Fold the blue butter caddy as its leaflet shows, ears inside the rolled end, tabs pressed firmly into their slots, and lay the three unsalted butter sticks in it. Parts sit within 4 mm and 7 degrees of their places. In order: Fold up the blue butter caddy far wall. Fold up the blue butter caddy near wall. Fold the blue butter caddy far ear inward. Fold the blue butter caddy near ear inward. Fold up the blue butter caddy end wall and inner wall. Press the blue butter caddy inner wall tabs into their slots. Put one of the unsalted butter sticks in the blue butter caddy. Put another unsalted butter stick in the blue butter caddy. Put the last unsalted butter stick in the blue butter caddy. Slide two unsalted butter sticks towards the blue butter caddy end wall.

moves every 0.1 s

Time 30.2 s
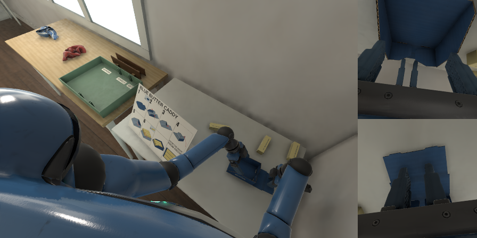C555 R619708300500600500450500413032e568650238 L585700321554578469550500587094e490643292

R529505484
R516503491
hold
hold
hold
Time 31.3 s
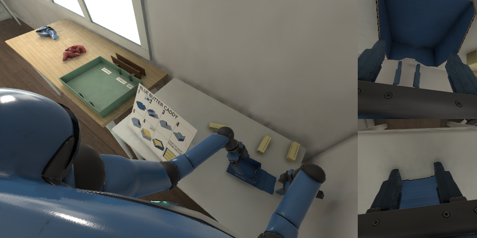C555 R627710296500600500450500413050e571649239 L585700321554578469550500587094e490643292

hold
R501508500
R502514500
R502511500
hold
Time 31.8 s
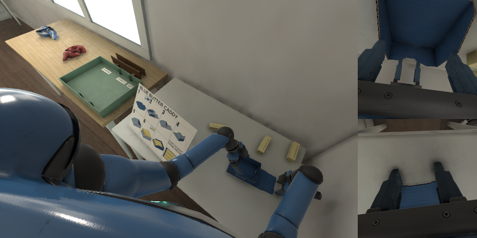C555 R627713296500600500450500413050e571649239 L585700321554578469550500587094e490643292

hold
hold
R499501502
R497501503
R496501503
R496501502
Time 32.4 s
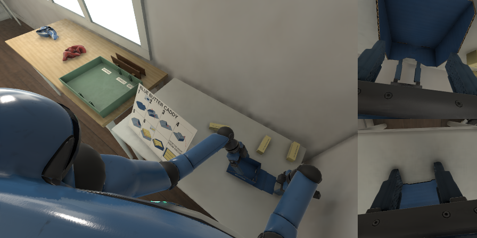C555 R626713297500600500450500413050e571649239 L585700321554578469550500587094e489643292

R497501502
R497500502
R497497502
R497493502
R496490503
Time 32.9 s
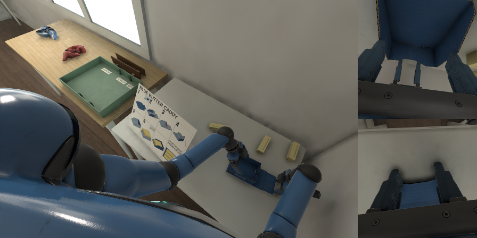C555 R626712297501600500450500413050e570649239 L584700321554578469550500587094e489643292

R495488503
R493488505
R491490506
R489494507
R487501508
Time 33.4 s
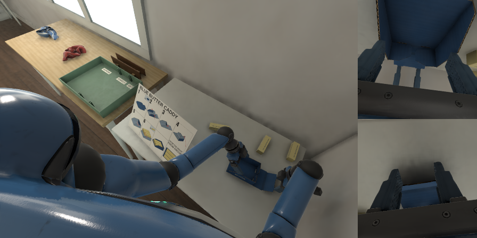C555 R623705299501600500450500413050e570649239 L584700322554578469550500587094e489643293

R485509509
R486517509
R489519507
R492516505
R494511505
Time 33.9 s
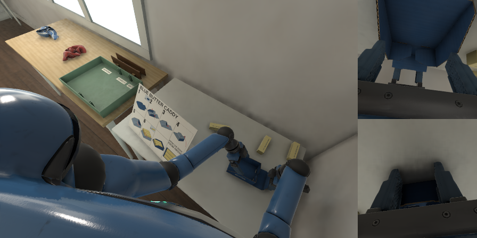C555 R616712302500600500450500413050e568650239 L585700321554578469550500587094e490643292

R496503504
R496496504
R495492504501500501500
R493490505503500506500
R492490506506500511500
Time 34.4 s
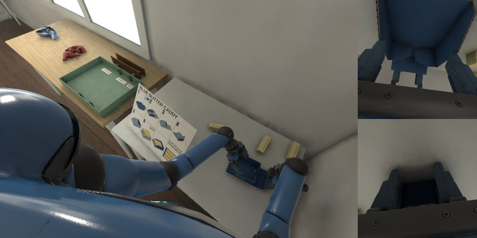C555 R615710303498600501450500414050e568650239 L584700322554578469549500587094e489643293

R490492507509500514500
R488495508510500517500 L501508497500500500494
R485497509510500517500 L501508496
R485497510509500517500 L500508496
R486497510509500517500
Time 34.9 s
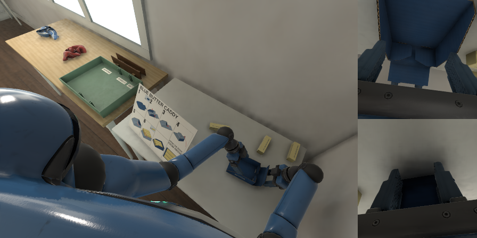C555 R609707306470594517450500413050e571649239 L584700321554578469549500587089e489643292

R489495509510500516500 L500508497
R492494506508500514500
R494493504506501511500
R493492505504500506500
R492491506
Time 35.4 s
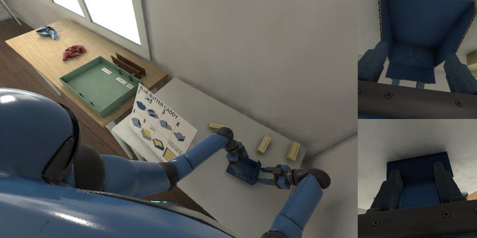C555 R604703309451582528450500413050e574649239 L584700321554578469549500587088e489643292

R493496505499500499500
R495504504498500496500 L501507497500501501500
R497508503496500493500 L502499498502500504500
R497511502494500490500 L504492498504500508460
R498512502492501487500 L509490497506501511460
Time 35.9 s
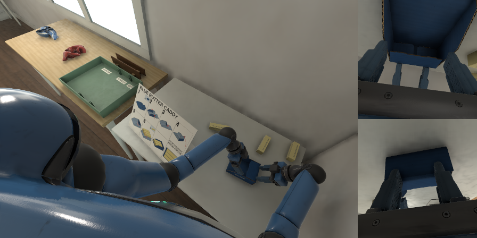C555 R602702311459588524450500413050e571649240 L584698321549582472549500587088e491643292

R499512501492501487500 L511492496507501513460
R499512501495500491500 L508496497505500509460
L503500500502500504460
L501501502500500501463
hold
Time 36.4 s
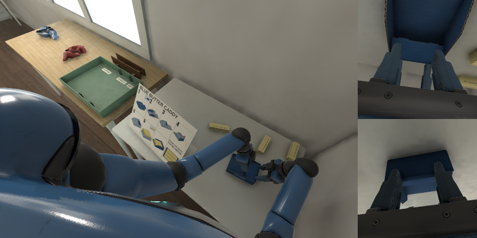C555 R602702311469594518450500413050e569650240 L587696319538590478550500587046e496640292

hold
hold
hold
hold
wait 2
L502502503
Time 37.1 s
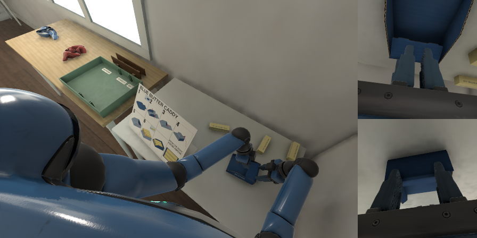C555 R602702311469594518450500413050e569649240 L587696319538590478550500587014e496640292

L502503503
hold
hold
hold
R498513501500500500500 L502507501504500507500
R498514501501500502500 L504513500507500513500
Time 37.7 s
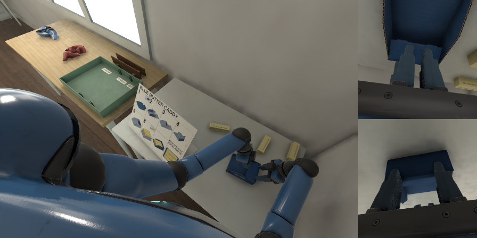C555 R602702311469593518450500413050e570649240 L588697319535592480550500587014e498639292

R498514501502500505500 L505515500507500513500
R498515501503500506500 L504517500506500511500
R498515501504500507500 L504518500504500507500
R498515501503500507500 L504518500502500504500
R498514501503501505500 L506518499
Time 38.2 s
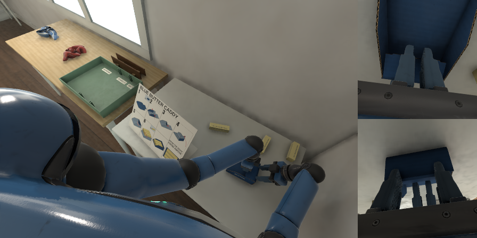C555 R602702312456586525451500413050e572649240 L589706319518598489550500587014e508634292

R498514501502501504500 L509516498
R498514501501500504500 L511512497
R498514501501500502500 L512509496
R498514501500500500500 L511505496
L510503496
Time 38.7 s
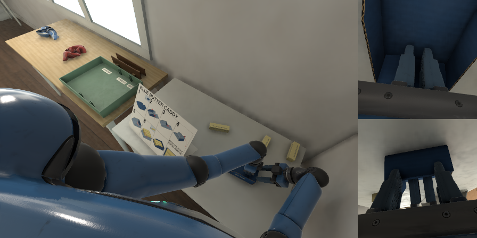C555 R602702311449581529451500413050e574649240 L594711316518598490550500587014e514629293

L509502497
L509501497
L510500497
L509500497
L507500498
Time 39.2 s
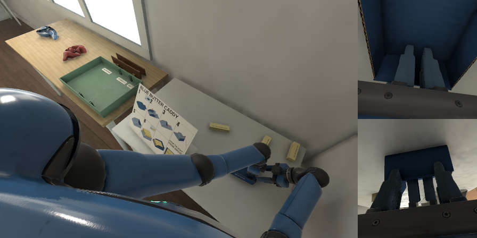C555 R602702311449581529451500413050e574648240 L597711314518598490550500587014e518625293

hold
hold
R498514501497501496500 L504501501
R498514501495500493500 L504502501499499498500
R498514501493500488500 L503502501496499493500
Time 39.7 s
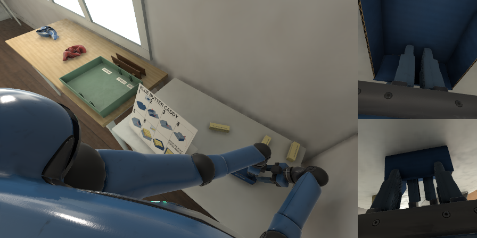C555 R603702311452584527451500413050e574649240 L597712314518598490549500587014e518626293

R498514501490500484500 L503500501493500488500
R498514501489500482500 L503499501491501485500
R498514500490500482500 L504499501490500484500
R498514500490500483500 L504499501490500484500
R498515500490500484500 L504498500491500484500
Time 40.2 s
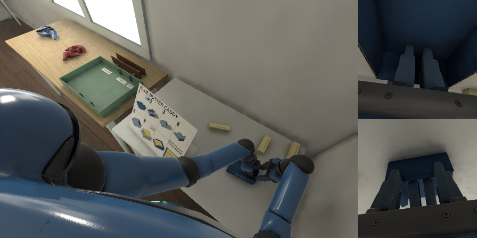C555 R603701311480597512451500413050e568650240 L598711314542587475550500587014e506634294

R499516500490500484500 L504498500491500484500
R499517500491500484500 L504498500491500485500
R499519500494500490500 L504499501494500490500
R499522500
hold
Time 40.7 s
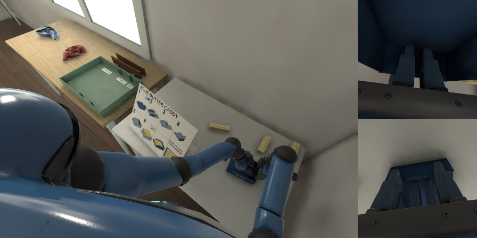C555 R603701312500600500451500413050e566650242 L598710314559573466550500587014e501637295

hold
hold
R499510500 L491498509501500502500
R500499500 L478491516502500505500
R504489500500497499500 L472477519505500510500
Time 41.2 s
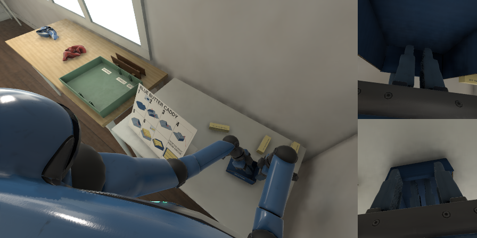C555 R602701311499600500450499413050e564650241 L592707316557576468549500587014e495640293

R509483503500493499510 L470464519508500514511
R510487510500484500500 L467463523510500514500
R509496518500475500500 L466469529511499512500
R509502524500470500500 L466475536512498510500
R509503526500469500500 L466480540512498509500
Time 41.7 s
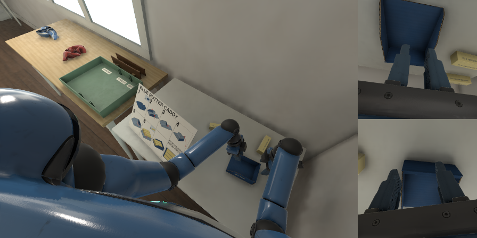C555 R607696318500600500484500401060e569647249 L576690331539591484548494587025e489643292

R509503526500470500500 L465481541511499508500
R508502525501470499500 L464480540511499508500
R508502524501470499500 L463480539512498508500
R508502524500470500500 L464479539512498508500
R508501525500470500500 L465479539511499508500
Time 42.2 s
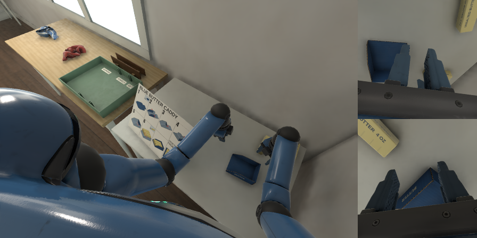C555 R611698332500600499540499409060e575641261 L557679352527596506548482586025e486643295

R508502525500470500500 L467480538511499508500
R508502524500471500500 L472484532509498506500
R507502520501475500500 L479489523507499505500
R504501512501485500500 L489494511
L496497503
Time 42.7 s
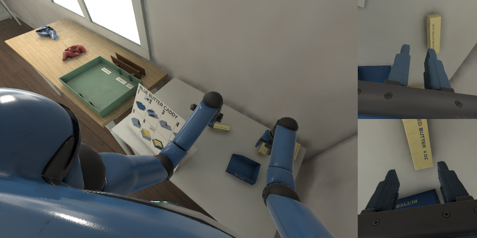C555 R615699342500600499577500437060e579634271 L544671366517597519549475584025e484642298

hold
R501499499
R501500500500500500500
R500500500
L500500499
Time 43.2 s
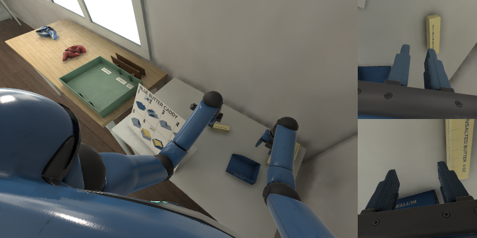C555 R615699343500600500578500437060e580634272 L544671366517597519549475584025e484642299

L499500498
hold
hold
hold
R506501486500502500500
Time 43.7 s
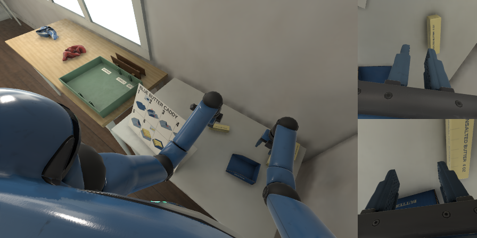C555 R615699343500600500578500437060e580634272 L544671366517597520549475584025e484643298

R512502471500504500500
R515503461500505500500
R515505460500505500500
R510514471500503500500 L500499499
R505522485
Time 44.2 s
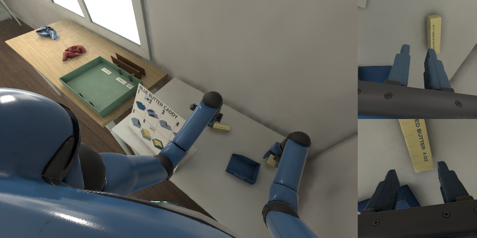C555 R622702326500600500573500431060e578641259 L544671366517597520549474584025e484643299

R502525495
R501523499
R500514500
R500504500
hold
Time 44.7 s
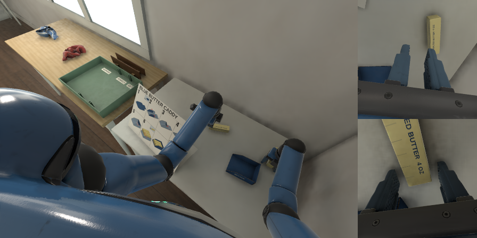C555 R622712324500600500573500431060e579641258 L544671366517597519549475584025e484643298

R500499500500501500462
hold
R500500500500500500500
hold
hold
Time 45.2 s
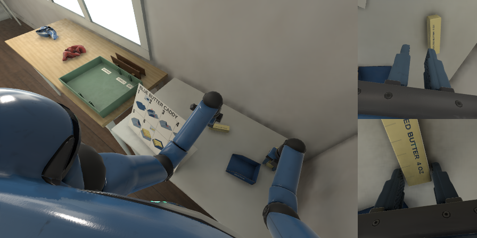C555 R623711324500600500572500431037e579641258 L544671366517597519549475584025e484643298

hold
hold
hold
hold
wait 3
R500499499
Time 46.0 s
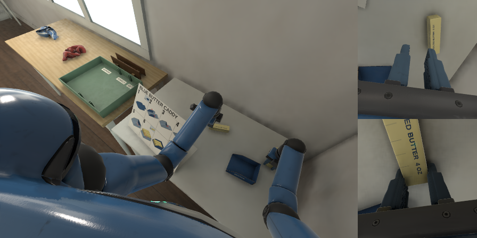C555 R623711324500600500573500431032e579641258 L544671366517597519549475584025e484643298

hold
R500499500
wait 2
R499484500
R498470500
R494465501500503500500
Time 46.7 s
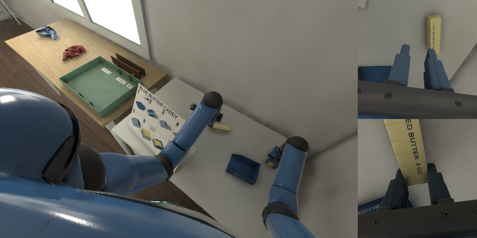C555 R622705324500600500572500431031e578642257 L544671366517597519549475584025e484643298

R487469503500508500500
R476480506500517500500
R466491508500525500500
R461498509500529500500
R459500510500529500500
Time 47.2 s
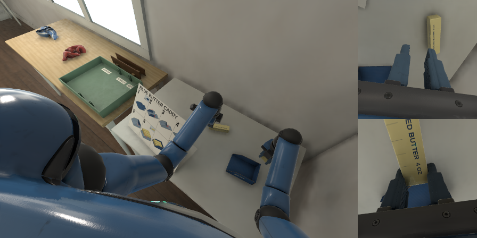C555 R608696327501600500543500410031e572644256 L544671366517597519549475584025e484643298

R459500510500529500500
R459500510500530500500
R459500509500530500500
R459500510501529500500
R459500510501529500500
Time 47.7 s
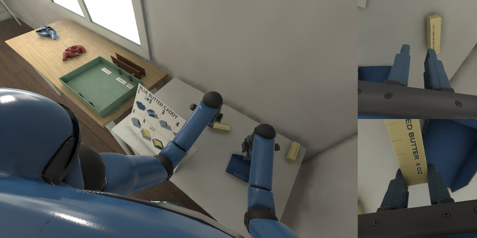C555 R585696333501600500489500401031e564645256 L544671366517597519549475584025e484643298

R460500509500529501500
R466500508500525501500
R474499506500519500500
R485499503500511500500
hold
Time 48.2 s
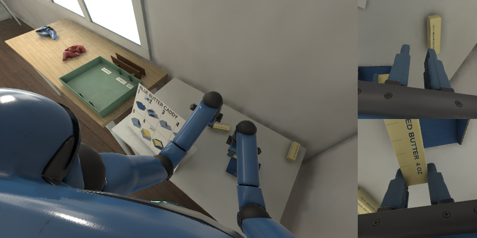C555 R569696336500600500451500413031e560645258 L544671366517597519549475584025e484643298

hold
hold
hold
R500509501
R500519501
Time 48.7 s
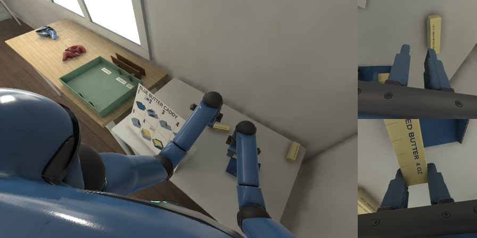C555 R569698337500600500451500413031e559645258 L544671366517597519549475584025e484643298

R500523501
R501521500
R501517501
R502513503
R502509504
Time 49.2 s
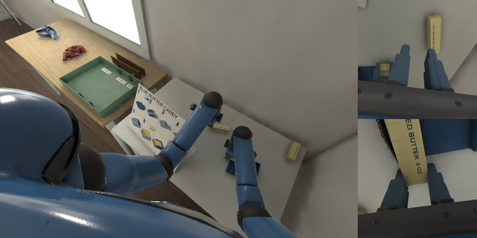C555 R570709338500600500451500413031e560644259 L544671366517597520549475584025e484643298

R502507503500500500512
R501504501
R500501500
hold
hold
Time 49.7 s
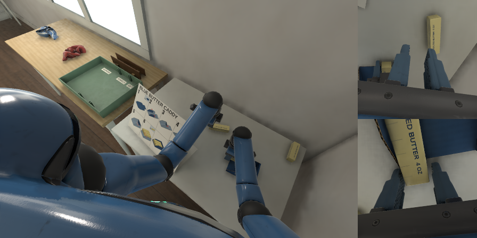C555 R570711339500600500451500413043e560644260 L544671366517597520549475584025e484643298

hold
R497485501
R496471502
R500465503501503500500
R508467501501508500516
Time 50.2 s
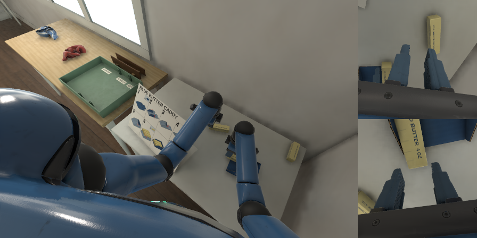C555 R570699339500600501448501415043e560644260 L544671366517597519549475584025e484643298

R525480499502516500500
R541494497504523501500
R549501496505527501500
R551502496505528501500
R551502495505529501500
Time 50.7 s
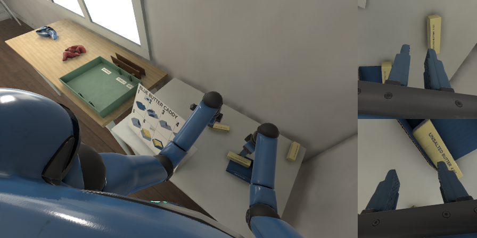C555 R593696338500600509415505447059e566644258 L544671366517597519549475584025e484643298

R550502496505529501500
R550501496505528501500
R551501496505528500500
R551501496505529500500
R551502495505529501500
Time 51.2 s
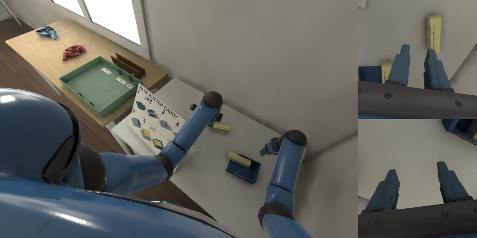C555 R621697336505598517400505500059e576642257 L544671366517597519549475584025e484643298

R551501495505528501500
R551501495505528500500
R550501496505528500500
R547501495504526500500
R538500496503521500500
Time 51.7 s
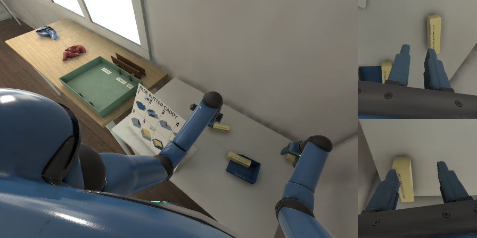C555 R648698333513597520413502549059e587637260 L544671366517597520549475584025e484643298

R527500497503515500500
R514499499502508500500
R504499499
hold
hold
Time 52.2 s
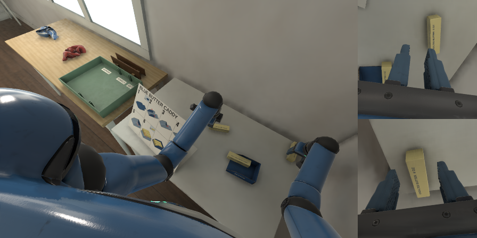C555 R654698332515597521419500558059e591635261 L544671366517597519549475584025e484643298

R500508500
R501517500
R501520500
R501519500
R500518499500501500500
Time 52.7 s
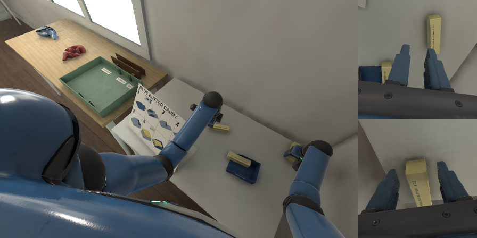C555 R654707332515597521419500558059e592634263 L544671366517597519549475584025e484643298

R500515499
R500509500
hold
hold
R500499499500500500462
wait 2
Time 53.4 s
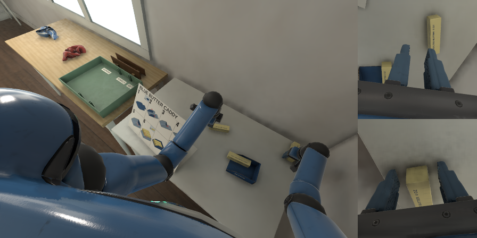C555 R654711332515597521419500559059e593633263 L544671366517597519549475584025e484643298

R499500500
hold
hold
hold
hold
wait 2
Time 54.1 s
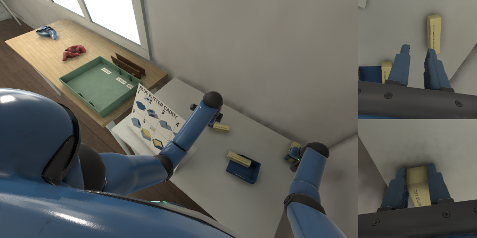C555 R654711332515597521419500559031e593633263 L544671366517597519549475584025e484643298

R500484500
R498469500
R488464499500505499500
R475467498500511500500
R462479497500518500500
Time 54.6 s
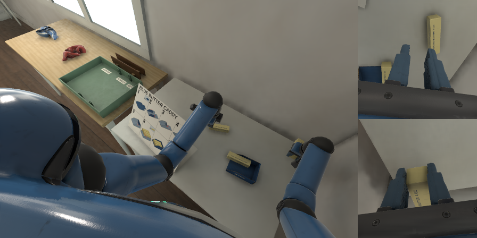C555 R649697332517597519424500565031e587638260 L544671366517597519549475584025e484643298

R453492497500522500500
R448500496500524500500
R448501496500524500500
R448501496500524500500
R448500496500524500500
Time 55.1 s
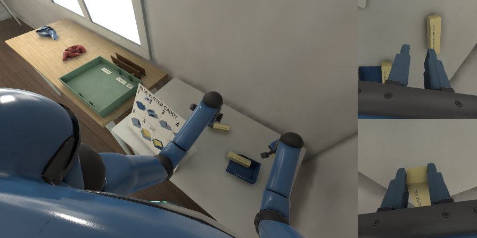C555 R622695330524596510460501591031e571645253 L544671366517597519549475584025e484643298

R448500495500523500500
R448500495500523500500
R447501495500524501500
R447500496500524501500
R447500496500524500500
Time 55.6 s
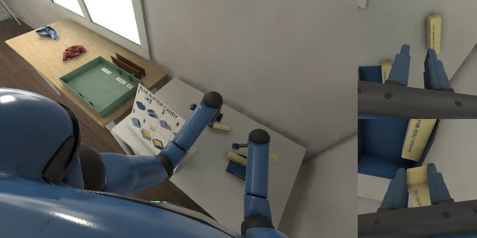C555 R593696327526597499504500600031e561647250 L544671366517597519549475584025e484643298

R448500496500523500500
R448501496500523500500
R451500496500522500500
R460500497500518500500
R471500498500513501500
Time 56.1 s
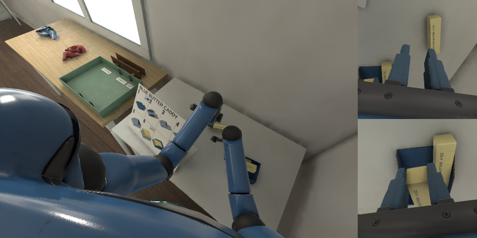C555 R567696325524596489544500590031e555647252 L544671366517597519549475584025e484643298

R484500499500507501500
hold
hold
hold
R500509499
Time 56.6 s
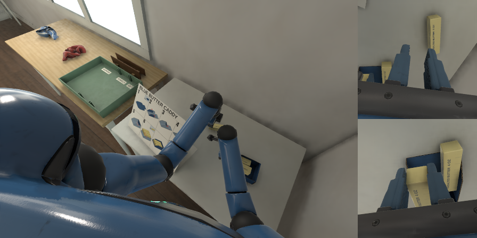C555 R563696325523597487549500587031e553647253 L544671366517597519549475584025e484643298

R499519498
R499523498
R499521499
R499517498
R498513496
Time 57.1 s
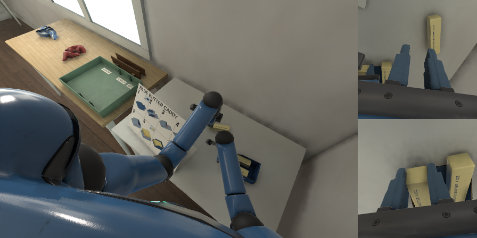C555 R562707324523597487549500587031e553647252 L544671366517597519549475584025e484643298

R498510496
R498508496500499500513
hold
hold
hold
